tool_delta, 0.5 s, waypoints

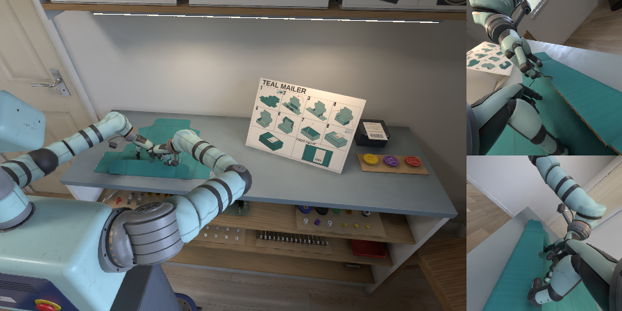R -308 780 745, -21 97 8, -91 -23 35, 25, tips 15 15 90, 13 68 91, 5 37 62. L -371 810 800, 0 100 0, -99 0 11, 62, tips 12 11 102, 12 -90 103, 5 -37 63. Base. Camera 820, -1 71 71, 100 1 0

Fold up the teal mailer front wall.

R491493519500501493509t494490500i500500500m500499500 L502500510501501500485t502494501i504507502m500501500 B500500500
